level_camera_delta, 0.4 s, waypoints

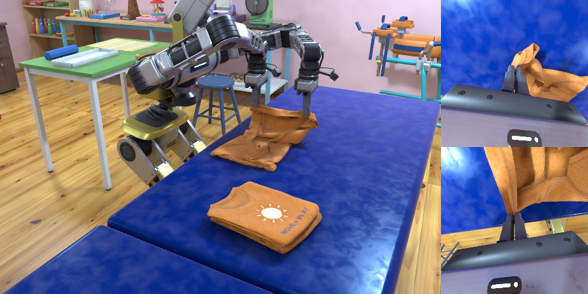R 128 509 1446, 0 100 0, -44 0 -90, 5. L 300 509 1360, 0 100 0, -44 0 -90, 4. Base. Camera 615, -1 43 90, 100 1 0

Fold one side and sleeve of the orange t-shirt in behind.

R508536515500500500501 L508537515500500500501 B500500500
